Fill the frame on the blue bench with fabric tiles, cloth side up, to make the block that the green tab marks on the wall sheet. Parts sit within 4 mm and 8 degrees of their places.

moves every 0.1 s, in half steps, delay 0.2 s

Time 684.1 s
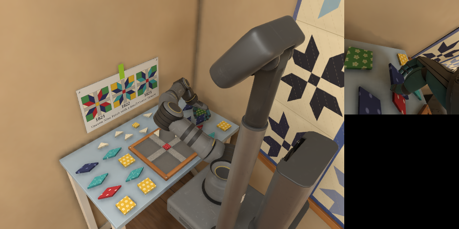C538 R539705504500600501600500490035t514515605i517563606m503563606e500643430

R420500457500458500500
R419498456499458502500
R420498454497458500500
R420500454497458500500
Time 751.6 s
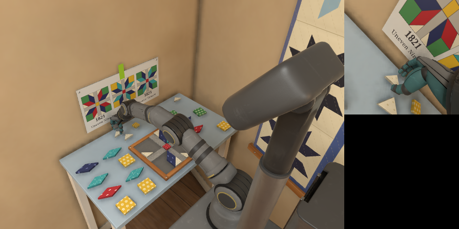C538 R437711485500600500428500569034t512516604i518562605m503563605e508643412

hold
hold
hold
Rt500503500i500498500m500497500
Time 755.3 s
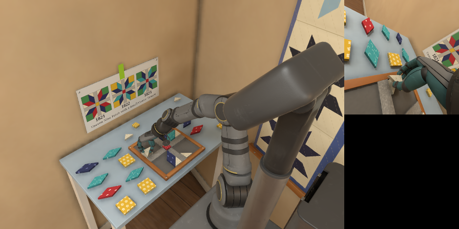C538 R478705445500600501400500510017t513524605i518554605m503554605e547612401

R525510477498488499500
R512508489
R505504497498498499500
hold
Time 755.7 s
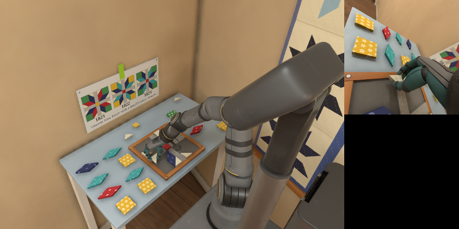C538 R485707438499600500400499498017t513524605i518554605m503554605e550609396

hold
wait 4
R499502502
R500504503
R500508503500498500500
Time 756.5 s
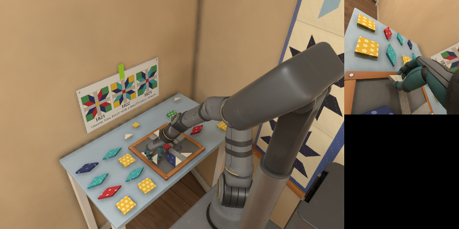C538 R485707437500600500400500498017t513524605i518554605m503554605e550609396

R502508501
R502508501
R500508500
R500508500
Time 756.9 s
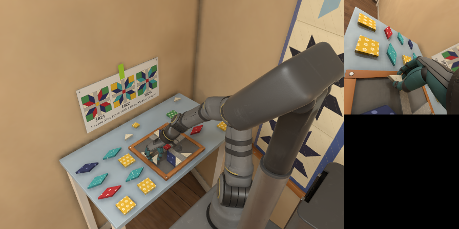C538 R485709438500600500400500497017t513524605i518554605m503554605e550610398

R500506500
R500506500
R500506500
R500506500
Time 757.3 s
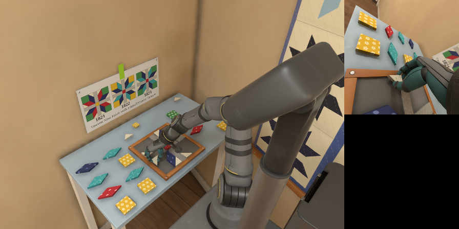C538 R485710438500600500400500497017t513524605i518554605m503554605e550610399

R500506503
Rt499504499i500498500m500498500
Rt499500500i500499500m500499500
R500500500t500499500i500501500m500501500
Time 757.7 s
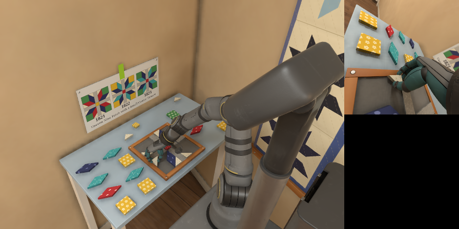C538 R485711438500600500400500497017t513524605i518554605m503554605e550611400

Rt500498500i500502500m500502500
Rt500498500i500503500m500503500
Rt500498500i500503500m500503500
Rt500496500i500504500m500506500
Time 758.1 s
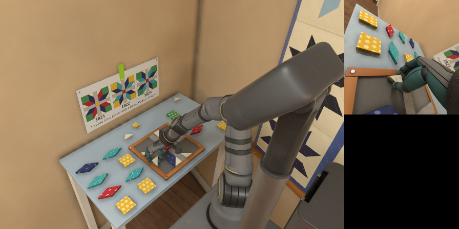C538 R485711438500600500400500497021t513522605i518555605m503555606e550611400

Rt500497500i500502500
Rm500503500
Ri500501500
hold
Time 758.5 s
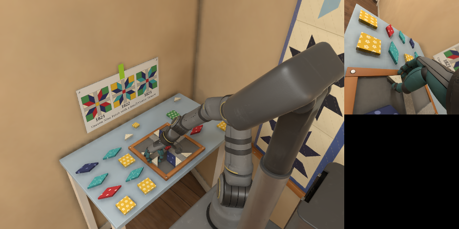C538 R485711438500600500400500497028t513519605i518559605m503560605e550611400

hold
R499488502
R496476505500502500500t500498500i500502500m500502500
R483466522500512500500
R465468543500524500500
R446478567500534500500
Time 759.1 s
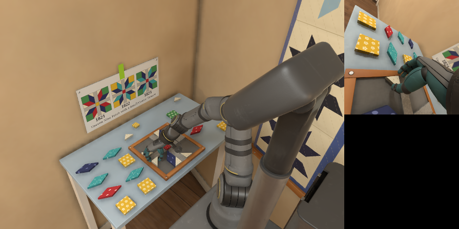C538 R485709438500600500400500498031t512518605i518561605m503562605e550610399

R436488579500540500500
R431496585500544500500
R428498586500546500500
R428500586502546501500
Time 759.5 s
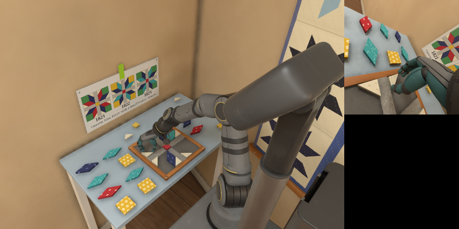C538 R476705450500600499402500518033t512516605i518562605m503563605e547612401

R428500586502546501500
R431500585502546501500
R433502582503544500500
R440508572503538500500
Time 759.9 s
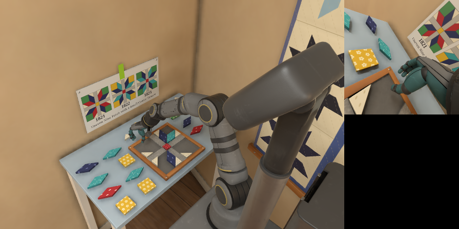C538 R463705465500600499411501545034t512516605i518562605m503563605e536617407

R450514560503532500500
R466518542502522501500
R482520524502512501500
R492514512502506501500
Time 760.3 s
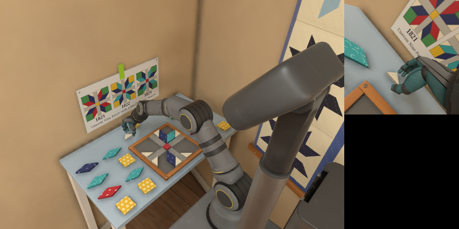C538 R453707478500600499423501564034t512516605i518562605m503563605e522626409

hold
hold
hold
hold
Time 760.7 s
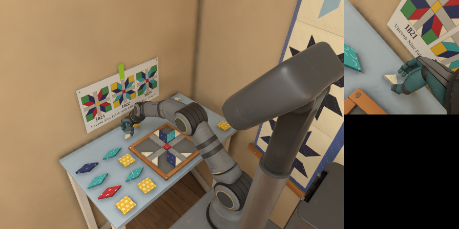C538 R451709480500600500426500567034t512516605i518562605m503563605e518629410

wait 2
R497504500
R493510499
R490520499
R489526501
R493524502
R496518502
